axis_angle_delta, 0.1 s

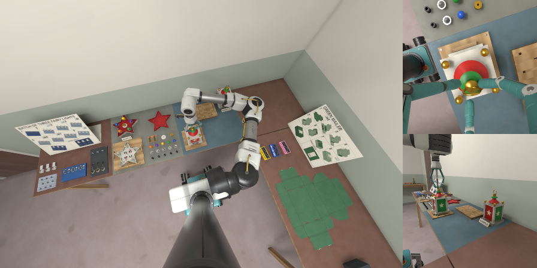R 434 -65 246, 0 0 -100, 66 -75 0, 32, tips 0 -23 199, 19 11 199, -20 11 199. Base. Camera 38 -23 1142, 35 -10 -93, -28 -96 0

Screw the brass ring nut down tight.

position: -0.3 0.3 -0.1; rotation: -0.32 0.78 -0.54 0.7; gripper: 2.0; thumb: 0.0 0.3 -0.1; index: -0.5 -0.3 -0.1; middle: 0.5 -0.3 -0.1
